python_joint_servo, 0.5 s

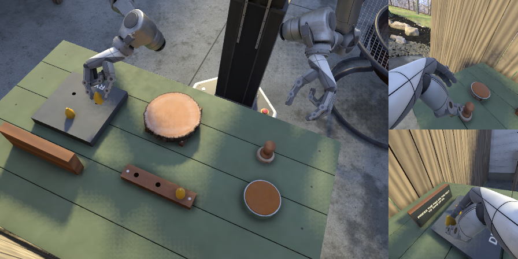R joints 16 44 -46 117 -15 -86 144, 614 -292 119, 68 24 -70, 33 -94 0, 9, tips 16 33 133, 17 68 135, 7 49 68, -11 46 60. L joints -13 17 -30 143 -35 -87 106, 445 263 174, 66 -28 -70, -38 -92 0, 52, tips 13 -17 134, 26 -85 136, 7 -85 135, -11 -43 71. Torso joints 790. Base. Camera 999 162 791, -50 -18 -85, -41 91 4
right.servo_j([0.282, 0.761, -0.806, 2.040, -0.260, -1.494, 2.511])
right.gripper.move(0.009)
right.move_thumb(0.016, 0.033, 0.133)
right.move_index(0.017, 0.068, 0.135)
right.move_middle(0.007, 0.049, 0.068)
right.move_ring(-0.011, 0.046, 0.060)
left.servo_j([-0.220, 0.305, -0.524, 2.499, -0.610, -1.521, 1.850])
left.gripper.move(0.052)
left.move_thumb(0.013, -0.017, 0.134)
left.move_index(0.026, -0.085, 0.136)
left.move_middle(0.007, -0.085, 0.135)
left.move_ring(-0.011, -0.043, 0.071)
torso.move(0.790)
base.move(0.000, 0.000, 0.000)

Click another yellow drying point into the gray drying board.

right.servo_j([0.127, 0.866, -0.743, 2.042, -0.292, -1.399, 2.604])
right.gripper.move(0.000)
right.move_thumb(0.020, 0.073, 0.113)
right.move_index(0.025, 0.027, 0.112)
right.move_middle(0.007, 0.048, 0.068)
right.move_ring(-0.011, 0.046, 0.061)
left.servo_j([-0.220, 0.305, -0.523, 2.495, -0.610, -1.519, 1.852])
left.move_thumb(0.013, -0.016, 0.134)
left.move_index(0.026, -0.085, 0.135)
left.move_middle(0.006, -0.085, 0.135)
torso.move(0.791)
